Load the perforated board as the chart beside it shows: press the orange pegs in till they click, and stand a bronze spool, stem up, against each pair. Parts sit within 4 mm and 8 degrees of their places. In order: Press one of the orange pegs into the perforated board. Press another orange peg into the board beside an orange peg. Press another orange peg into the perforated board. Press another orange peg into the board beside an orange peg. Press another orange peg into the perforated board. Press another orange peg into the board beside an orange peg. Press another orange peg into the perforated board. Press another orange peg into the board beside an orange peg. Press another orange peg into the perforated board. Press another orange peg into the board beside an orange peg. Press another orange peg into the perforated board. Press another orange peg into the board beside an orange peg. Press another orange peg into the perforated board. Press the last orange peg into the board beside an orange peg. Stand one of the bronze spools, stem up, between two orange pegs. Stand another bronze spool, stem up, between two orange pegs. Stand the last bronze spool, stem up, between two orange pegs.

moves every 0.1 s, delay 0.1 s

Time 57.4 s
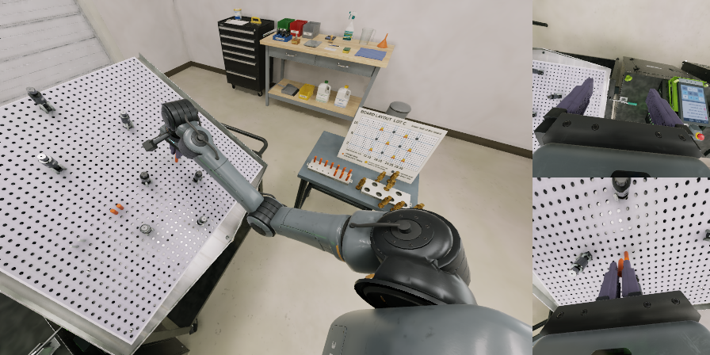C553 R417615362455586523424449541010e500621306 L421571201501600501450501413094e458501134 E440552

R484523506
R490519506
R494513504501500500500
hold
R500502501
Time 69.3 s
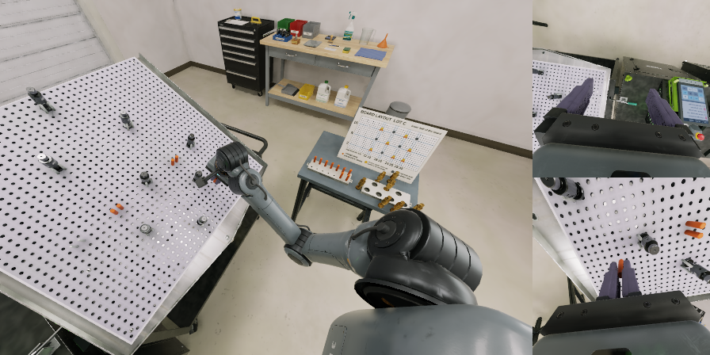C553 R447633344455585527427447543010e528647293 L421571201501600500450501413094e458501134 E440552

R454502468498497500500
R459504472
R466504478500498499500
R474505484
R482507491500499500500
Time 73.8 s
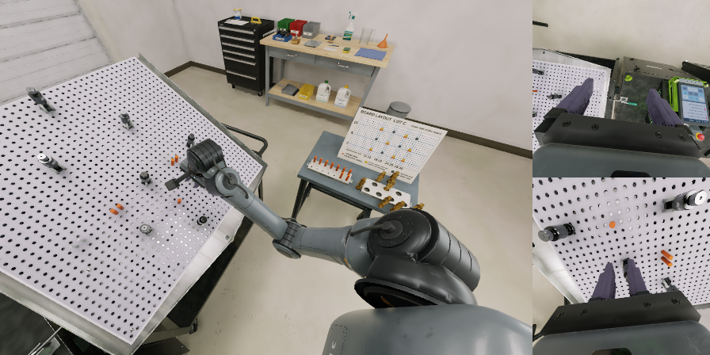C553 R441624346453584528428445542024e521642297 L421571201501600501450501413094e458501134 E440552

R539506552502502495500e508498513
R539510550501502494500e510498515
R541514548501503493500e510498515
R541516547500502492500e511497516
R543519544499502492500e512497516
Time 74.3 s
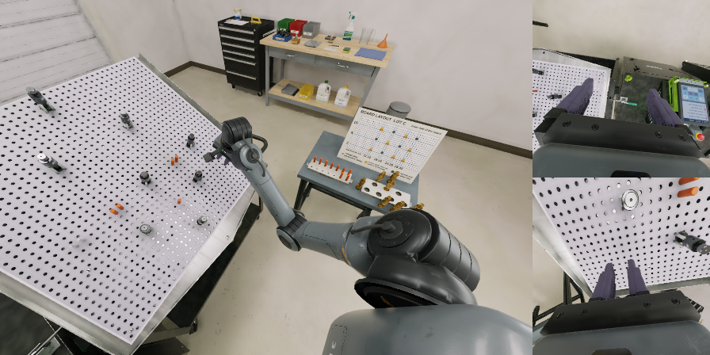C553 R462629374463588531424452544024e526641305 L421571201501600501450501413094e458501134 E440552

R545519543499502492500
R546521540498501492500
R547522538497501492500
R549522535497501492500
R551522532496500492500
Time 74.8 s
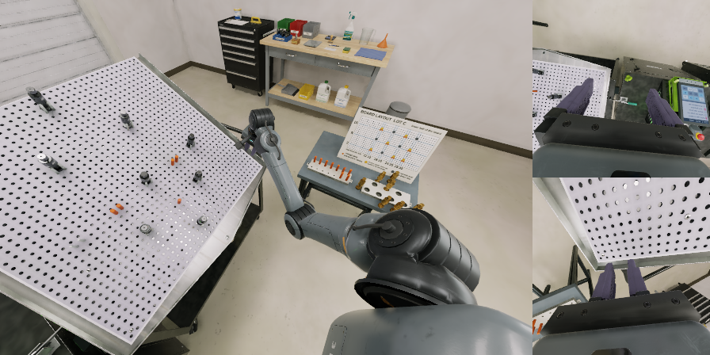C553 R488641397478593528419466547024e533639313 L421571201501600501450501413094e458501134 E440552

R552522529495500492500
R553522528495500493500
R555522525495500494500
R556521522495500495500
R557520519495500495500
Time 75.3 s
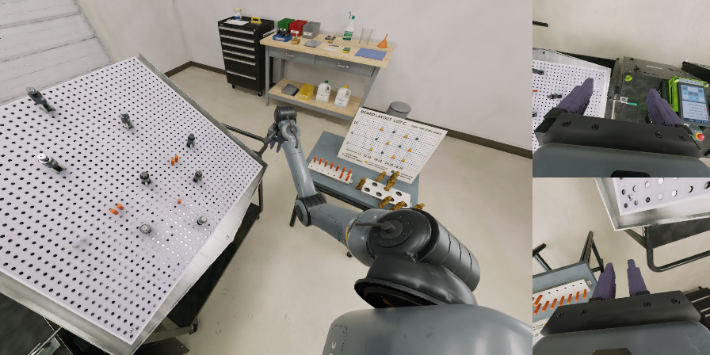C553 R517653412490598518415482549024e543635322 L421571201501600501450501413094e458501134 E440552

R558519517494500495500
R559519514494500496500
R560518512495500497500
R560517510495499497500
R561516508495499497500
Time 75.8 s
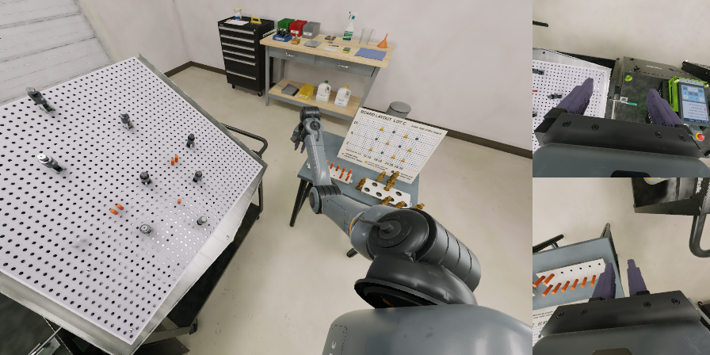C553 R550664421497600507414493550024e556630330 L421571201501600501450501413094e458501134 E440552

R560516506496500498500
R558516504497500499500
R552518503498500499500
R543519503499500499500
R529521502499500499500
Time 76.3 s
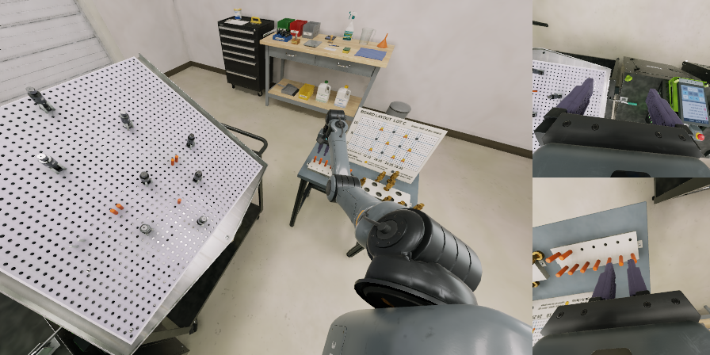C553 R581673424499600500413499550024e569624334 L421571201501600501450501413094e458501134 E440552

R517522501
R507518500
R502512500
R500506500
hold
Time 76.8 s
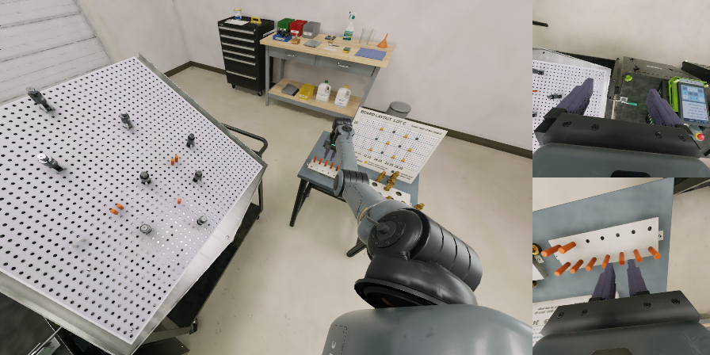C553 R588683424500600500413500550024e571622335 L421571201501600501450501413094e458501134 E440552

hold
hold
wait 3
R499509500
R499517500
R500519499
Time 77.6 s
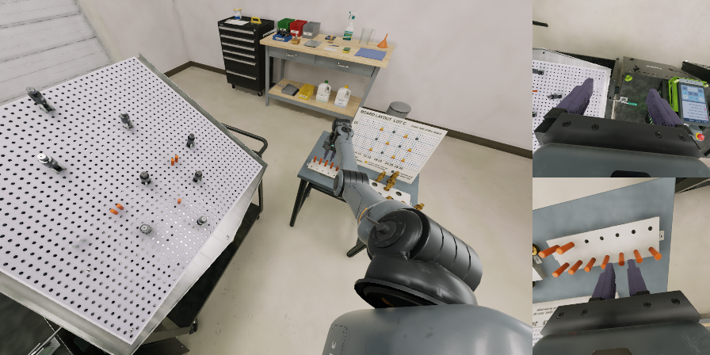C553 R587685424500600500413500550024e571621336 L421571201501600501450501413094e458501134 E440552

R500517500500500500476
R500513500
R500507501
hold
hold
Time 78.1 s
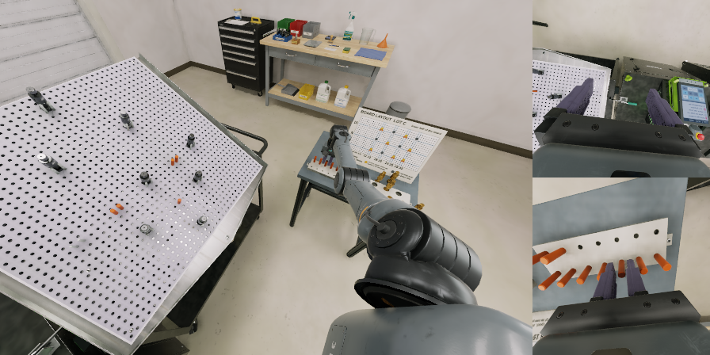C553 R587692424500600500413500550011e572619337 L421571201501600501450501413094e458501134 E440552

hold
R500494500
R500486500
R498475500501500500500
R493466499501500500500
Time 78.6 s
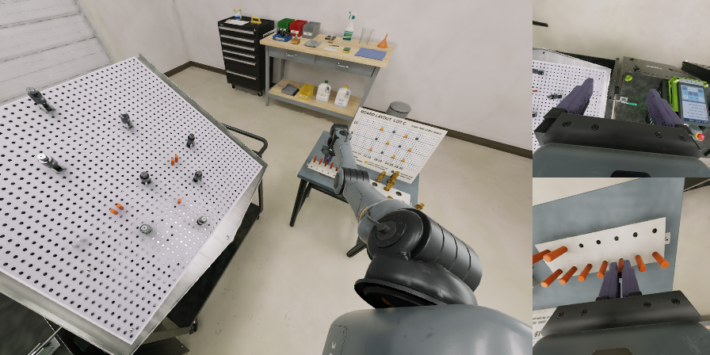C553 R587686424500600500413499550010e571622335 L421571201501600501450501413094e458501134 E440552

R483463498502500500500
R472462498503501501500
R458465496504501502500
R448469495506501502500
R441474493506501502500
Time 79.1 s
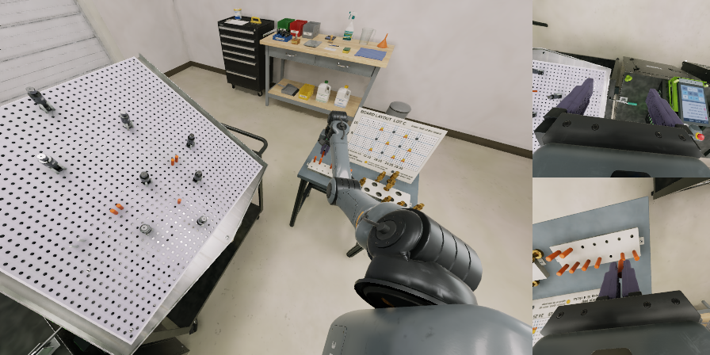C553 R572668423498600507414495551010e562630329 L421571201501600501450501413094e458501134 E440552

R439478491506501502500
R439480489506501503500
R439482486506500504500
R438483484506499504500
R439483481505499504500e476509484
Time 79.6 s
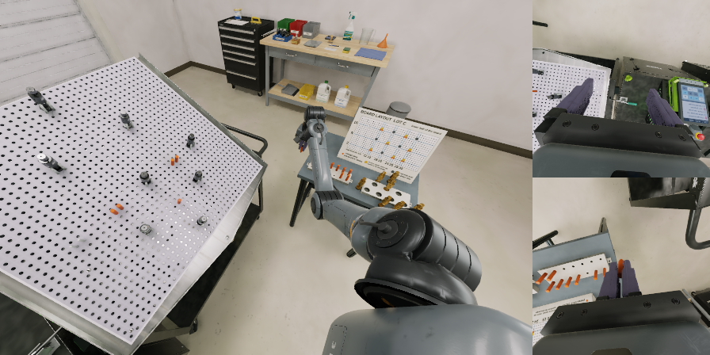C553 R539656416494598519415485550010e549637321 L421571201501600500450501413094e458501134 E440552

R441483478505499505500
R442484476505499505500
R443485472504499506500
R444484470503498506500
R446484468503498507500
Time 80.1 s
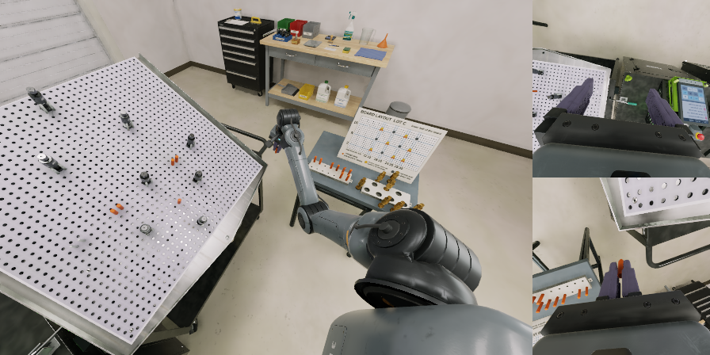C553 R507647402484595528416472547010e539641312 L421571201501600500450501413094e458501134 E440552

R447484466503498507500
R449485462502498507500
R450485460501497508500
R452484458500497508500
R453484457500497508500
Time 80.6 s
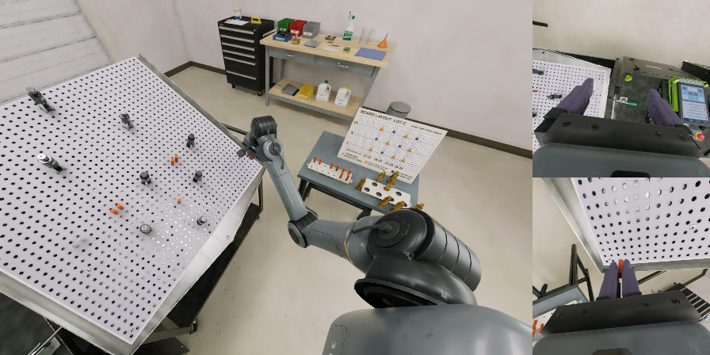C553 R478638381470590531419459542010e531644303 L421571201501600501450501413094e458501134 E440552

R455485455500497508500e485503481
R456485453499497508500e485502480
R458486451498497508500
R459487450497497507500
R461489449497497506500
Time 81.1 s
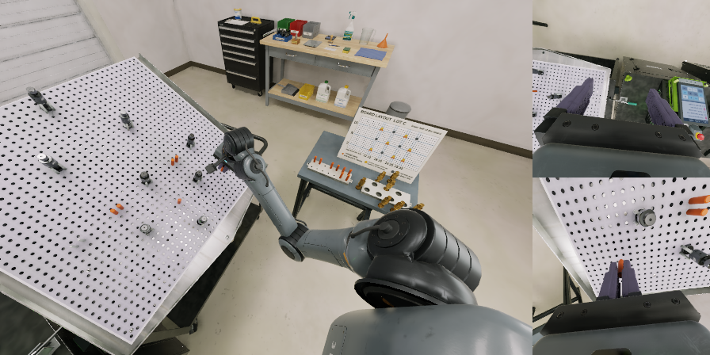C553 R454630355456585528424448539010e524645293 L421571201501600501450501413094e458501134 E440552

R461490448497497506500
R461494449497498505500
R462499453497499503500
R466506464498499500500
R470513475499500498500
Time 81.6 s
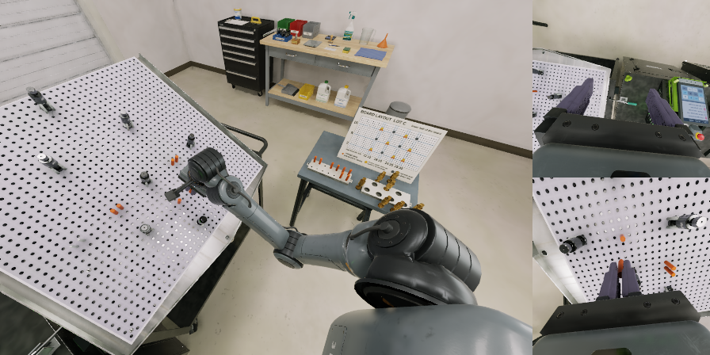C553 R433627328449583522427444539010e520644290 L421571201501600501450501413094e458501134 E440552

R475518489500502497500
R481520499501502496500
R487518505501501497500
R491514506501501499500
R494512504
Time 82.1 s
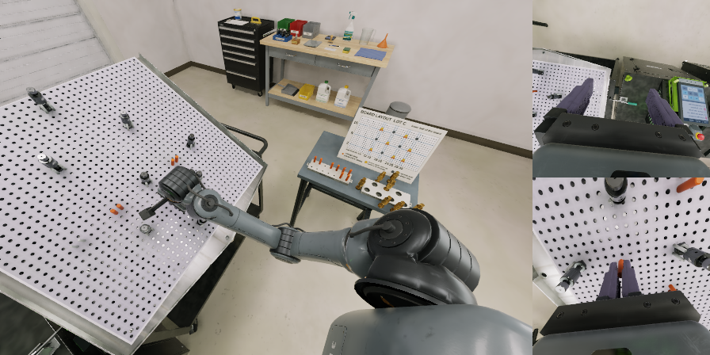C553 R422636324454586524424448540010e518642292 L421571201501600501450501413094e458501134 E440552

R496510503
R497505502
hold
R500500500
hold
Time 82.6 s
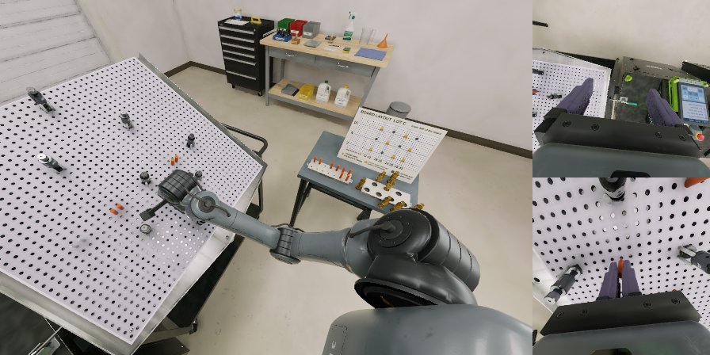C553 R420639325454586524425448541010e518642292 L421571201501600501450501413094e458501134 E440552

hold
hold
hold
R498504501
R496508502
R495509502
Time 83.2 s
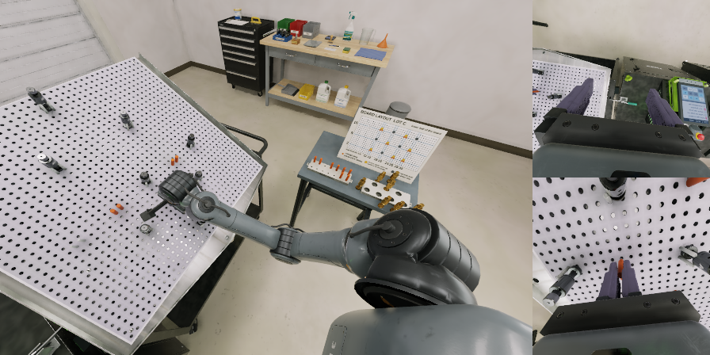C553 R419641326454586524425448540010e518642291 L421571201501600501450501413094e458501134 E440552

R495509503
R495510503
R495510502
R497506501
R500500500
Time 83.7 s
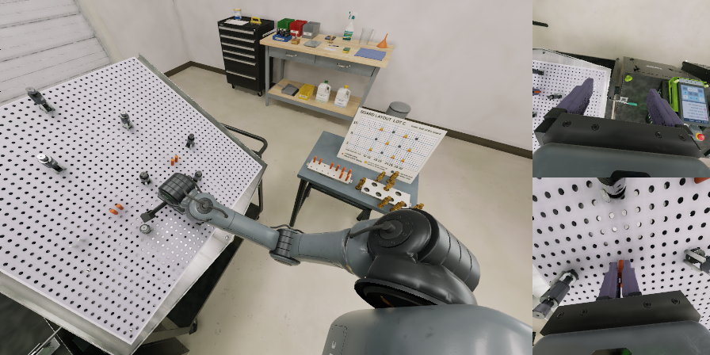C553 R417644327454586524425448540010e517642291 L421571201501600501450501413094e458501134 E440552

R501500500
hold
hold
R500500500500500500514
hold
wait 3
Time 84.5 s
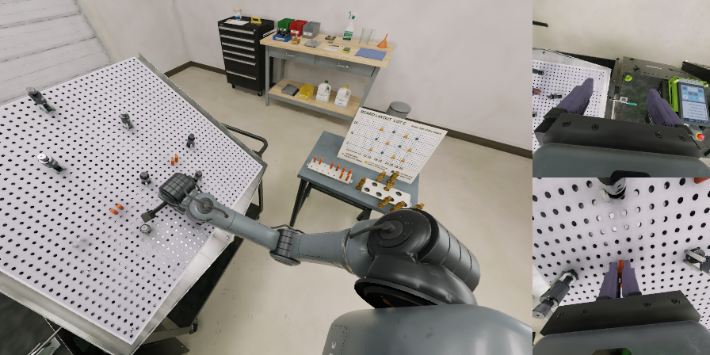C553 R418644327454585524425448540022e518642291 L421571201501600501450501413094e458501134 E440552

hold
hold
hold
R504493498
R508487496
R511483496
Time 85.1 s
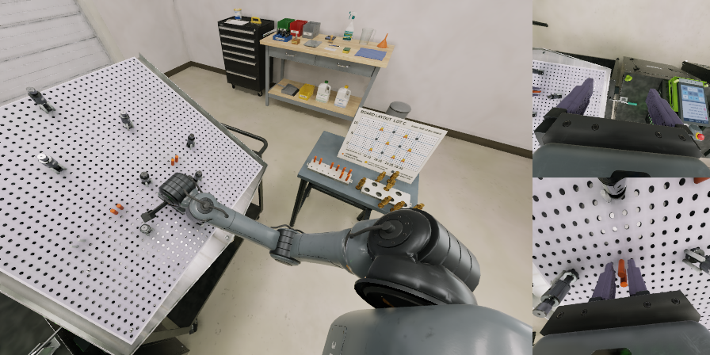C553 R419642326454585524425448540024e518642291 L421571201501600501450501413094e458501134 E440552

R515482497499500499500
R523486505499501499500
R531492515499501498500
R539501527499502497500
R544506537499503496500e516508499
